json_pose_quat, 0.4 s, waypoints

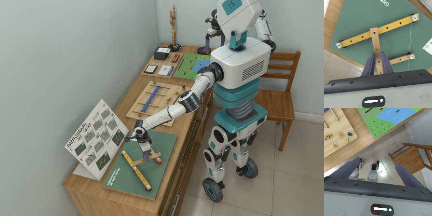R 417 -143 332, 0 0 -100, 0 -100 0, 128. L 21 701 94, 0 0 -100, 99 -17 0, 21. Base. Camera -918 1071 1344, 66 -36 -66, -53 -84 -8
{"right": {"position": [0.417, -0.143, 0.332], "rotation": [0.001, -1.000, 0.000, 0.000], "gripper": 0.128}, "left": {"position": [0.021, 0.701, 0.094], "rotation": [0.003, 0.764, 0.645, 0.000], "gripper": 0.021}, "base": [0.000, 0.000, 0.000]}

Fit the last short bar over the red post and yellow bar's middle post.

{"right": {"position": [0.417, -0.143, 0.331]}, "left": {"position": [0.020, 0.704, 0.086], "rotation": [0.000, 0.765, 0.644, 0.001], "gripper": 0.015}}
